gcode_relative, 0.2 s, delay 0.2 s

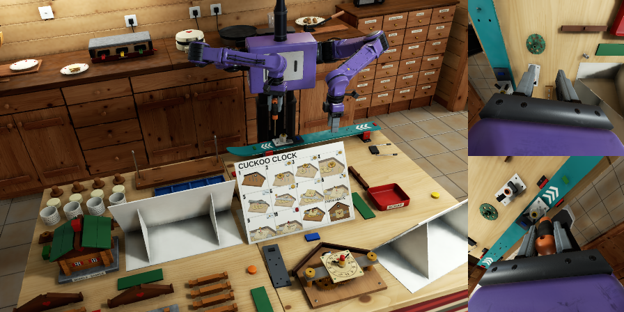R 365 -81 237, 1 -3 -100, -40 -92 2, 33. L 526 139 210, -1 0 -100, 100 0 -1, 42. Base. Camera 1932 -328 1078, -82 2 -57, 7 100 -6

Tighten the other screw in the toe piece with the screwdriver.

T1 G91 G1 X1.1 Y-0.4 Z-0.1 A0.3 B0.2 C25.6 S0.4
